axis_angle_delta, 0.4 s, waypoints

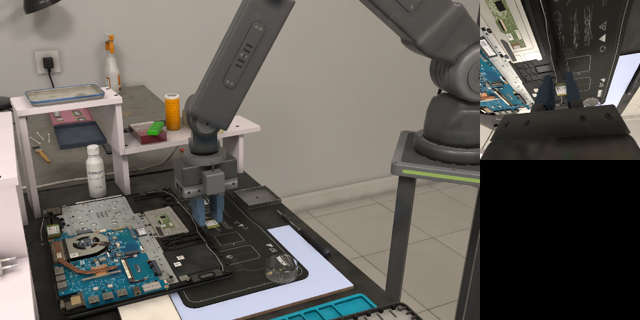R 384 179 65, -1 -1 -100, -70 -71 2, 21. Camera 42 901 477, 34 -87 -36, -93 -36 0

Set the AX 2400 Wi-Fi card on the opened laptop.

position: -0.7 6.4 -1.3; rotation: -0.43 -0.90 -0.06 2.7; gripper: 0.0
